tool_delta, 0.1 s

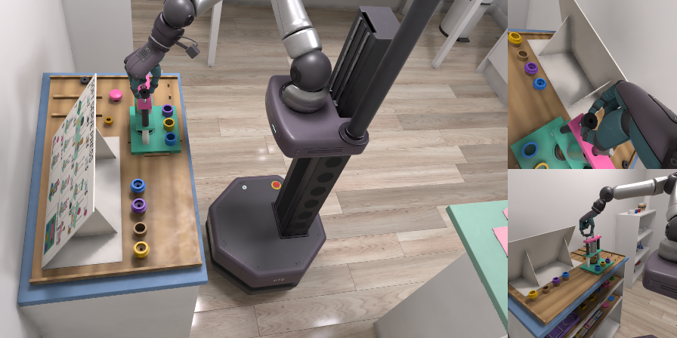R -146 871 867, 0 100 1, -75 1 -66, 13, tips 15 26 124, 15 65 125, 7 45 63, -10 43 56, -22 42 51. Base. Camera 1116, 14 79 59, 98 -17 0

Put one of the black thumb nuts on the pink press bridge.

R500500501500500500487t501517495i503483495m500500500r500500500l501499501 B500500500
